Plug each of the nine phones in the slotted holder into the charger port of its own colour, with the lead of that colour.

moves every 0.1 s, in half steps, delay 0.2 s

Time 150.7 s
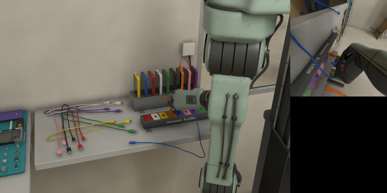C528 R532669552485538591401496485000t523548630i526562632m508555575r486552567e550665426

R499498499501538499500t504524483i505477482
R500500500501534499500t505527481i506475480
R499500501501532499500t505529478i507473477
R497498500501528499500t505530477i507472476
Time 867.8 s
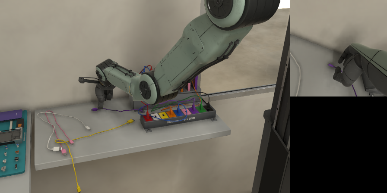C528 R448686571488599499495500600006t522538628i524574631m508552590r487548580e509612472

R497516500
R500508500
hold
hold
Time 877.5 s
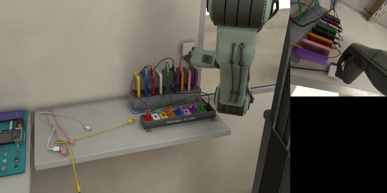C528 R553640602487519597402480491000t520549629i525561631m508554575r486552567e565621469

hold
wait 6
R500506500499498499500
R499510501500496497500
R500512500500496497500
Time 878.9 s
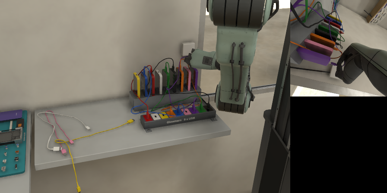C528 R553642602485520597402481489000t520549629i525561631m508554575r486552567e566620470

R500510500t505516490i504485489
Rt505519488i504482487
Rt506522486i505480485
Rt506524483i505477482
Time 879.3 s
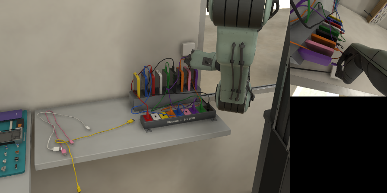C528 R553643602485520597402481489000t520549629i525561631m508554575r486552567e566620471

Rt507527481i506475480
Rt508529478i507473477
hold
hold
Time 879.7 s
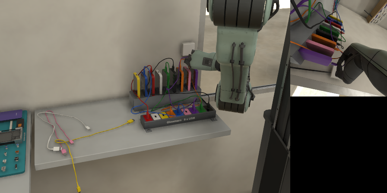C528 R553643602485520597402481489000t520549629i525561631m508554575r486552567e566620471

R499510499
hold
R499510499
hold
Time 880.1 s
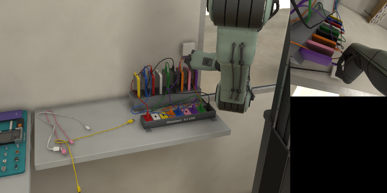C528 R553643602485520597402481489000t520549629i525561631m508554575r486552567e566620471

R500508500
hold
hold
R500510500
R500514500
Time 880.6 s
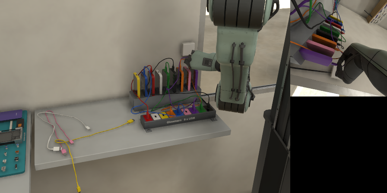C528 R553643602485520597402481489000t520549629i525561631m508554575r486552567e566620471

R500516500
R499518499
hold
hold
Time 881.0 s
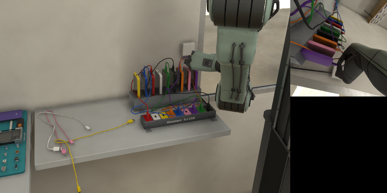C528 R553644602485520597402481489000t520549629i525561631m508554575r486552567e566619471

hold
R500506500t507525481i506476480m500500502r500500501
R500500500t504509494i502493492m500499506r501498505
R500500500500500500500t502490499i498513499m500498511r501497508
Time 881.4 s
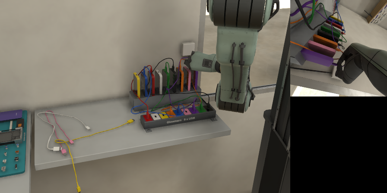C528 R553645602485520597402481489000t520549629i525562631m508554575r486552567e566619471

R500500500t502481502i497520500m500499507r500499507
R500498497t503479503i497521501r500499507
R500494497t501486502i498512501m500500503r500499506
R501494499t500497499i499503500m500500505r500499504
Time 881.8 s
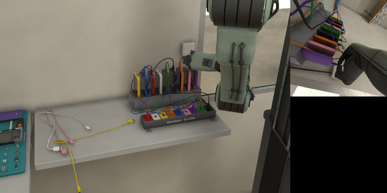C528 R553644602485520597402481489001t522542628i524571629m508552584r487549574e566620471

R500494497i500499500
R501494493
R502494489
R502490483
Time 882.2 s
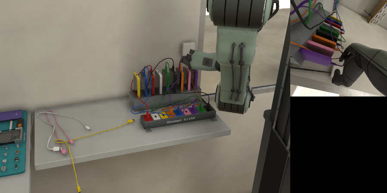C528 R553643601485520597402481489018t522530629i523583630m508552589r486548580e566620470

R504486477
R505482470
R503478463499500501500
R496472453495502503500
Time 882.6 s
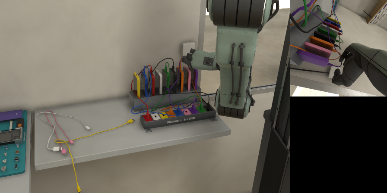C528 R554641598485520597402481489018t522530629i523582630m508552589r486548580e565623466

R485464444489506503500
R472466441482510505500
R460470443476512508500
R447478445472514510500
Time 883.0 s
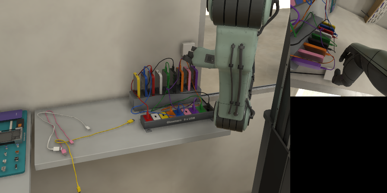C528 R553635588487525596402479492018t522530629i523582630m508552589r486548580e562628456

R439486448468514512500
R433490451465516512500
R427498456465518512500
R421506459464518513500
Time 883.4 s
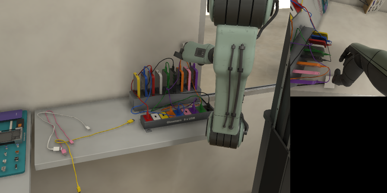C528 R542631575495544590404473508018t522530629i523582630m508552589r486548580e555634444

R418514459461516514500
R416524462461518514500
R413534465458520514500
R409546464454522515500
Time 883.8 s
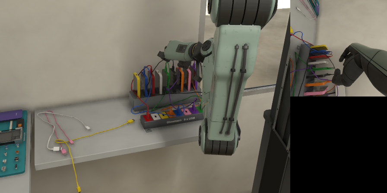C528 R526633565501567574409469529018t522530629i523582630m508552589r486548580e549635439

R407558466453522517500
R412572470453522517500
R419582474450524517500
R431590479453524517500
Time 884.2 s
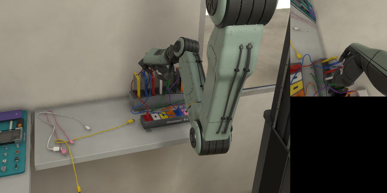C528 R505644556503588547420474554018t522530629i523582630m508552589r486548580e544635439

R444592482457522515500
R457588486461518514500
R468582491468514512500
R481566494479510508500
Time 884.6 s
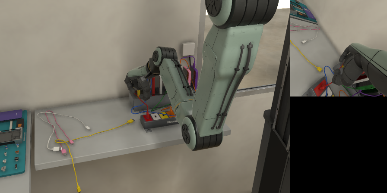C528 R489664549497599512434489574018t522530629i523582630m508552589r486548580e539633444

R491550498488508505500
R496532499493504505500
R499518499
R500508500500500500500
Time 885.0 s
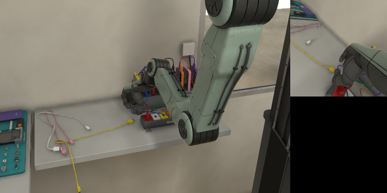C528 R484680547491599494441500581018t522530629i523582630m508552589r486548580e537632448

hold
R500498500
hold
hold
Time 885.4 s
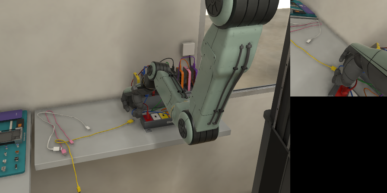C528 R484682547490599492442500581018t522530629i523582630m508552589r486548580e537632448

R496506496i500499500
R490514491t500504500i500496500
R484524485500502500500
R481532483t500504500i500496500
R484534485t500503500i500495500
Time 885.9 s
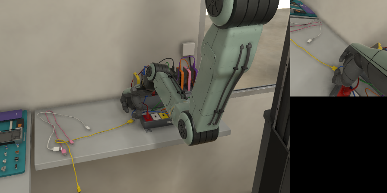C528 R483684546490599492441500581016t522531629i523581630m508552589r486548580e537632447

R488532489
R496522496t500502500i500497500
R500512500t500502500
R500504500t500502500
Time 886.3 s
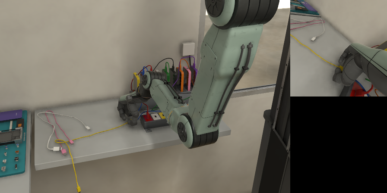C528 R479691543490599493442501582009t522536629i524576630m508552589r486548580e537633445

Rt500504498i501494498m500500499r500500499
Rt501511495i502487494m500500496r500500496
Rt502514493i503484492
Rt500497502i499505502m500500502r500500501
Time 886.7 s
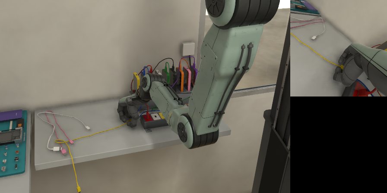C528 R479692543490599493442500582005t522538628i524574630m508552589r486548580e537633445

Ri498511505m500500503
Rt500503500i500497501m500500502r500500502
R500502500t502517492i504481491m500500496r500501497
Rt504528483i506472482r500500496
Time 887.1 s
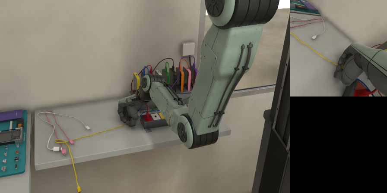C528 R479692543490599493442500582000t523542627i525570629m508552589r486548578e537633445

R500502500t504524485i505477484m500500496
Rt503524485m500500496r500500497
Rt503523486i505478486m500500496r500500497
Rt503524485i505477484m500500496r500501497
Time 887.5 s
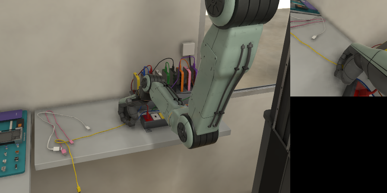C528 R479693543490599493442500582000t523548625i526563627m508552585r486549575e537633445

Rt504526483i506475482m500500496r500501497
Rt504527482i506475481r500501497
Rt504527481i506474480m500500497r500501497
R501500499t504528481m500501497r500501497
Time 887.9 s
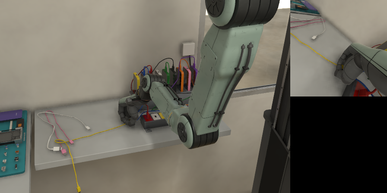C528 R479692543490599493442500582000t523548627i525562629m508553580r486549572e537633445

R500494500r500501498
R500482500m500501498r500501498
R500470500t503524483i505477482m500501499r500501498
R500472500t503522485i505479484r500501499
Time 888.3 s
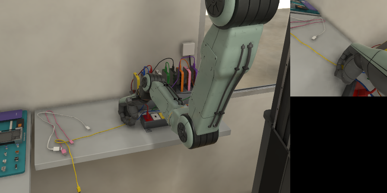C528 R479692543490599493442500582000t523548629i525562630m508553576r486551568e537633445

R500486500t503523485i505478484
Ri505478483
Rt503524484i505477483
Rt504525483i506477482
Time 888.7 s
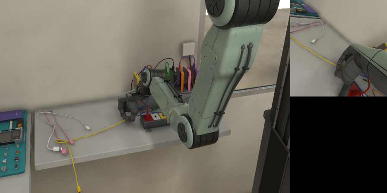C528 R479687543490599493442500582000t523548629i525562631m508554575r486552567e537633445

Ri506476481
Rt504526482
R500494497500504500500t504526481i506475480
R498486496500508500500t504527480i506475479
R497472492499512501500i506474479
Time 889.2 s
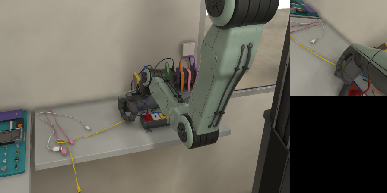C528 R479687543490599493442500582000t523548629i525562631m508554575r486552567e537633445

R493454483500520503500t505528479i507474478
R492436476500530503500t505529478i507472476
R490422469499536504500
R487416464499536504500
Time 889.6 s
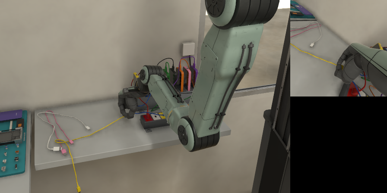C528 R478680541488599494451500587000t523548629i525562631m508554575r486552567e537634442

R485418457497534503500
R482418451497530503500
R481422446497526503500
R481426440497522503500
